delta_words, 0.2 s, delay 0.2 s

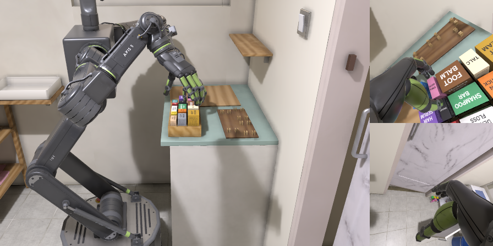R -5 365 904, 0 100 -1, 87 0 -49, 96, tips 15 -12 123, 21 106 124, 4 106 125, -13 107 122, -28 104 102. L 42 606 1456, -4 100 0, -100 -4 2, 59, tips 15 -8 124, 24 -82 125, 6 -82 125, -10 -40 66, -22 -39 60. Base. Camera 708, 0 45 89, 100 0 0

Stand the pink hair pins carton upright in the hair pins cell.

R right 0t500500500 L left 9 up 46 away 1 tipaway 0 close 3t500497500i500500500m499500500r500500500l500500500 B500500500
